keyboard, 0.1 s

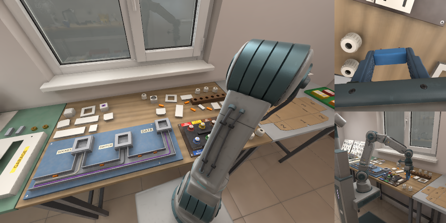R 386 470 432, 0 100 0, -57 0 82, 49. Base. Camera 550, 0 70 71, 100 0 0

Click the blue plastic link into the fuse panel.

> a15 r5 s7 e4 x10
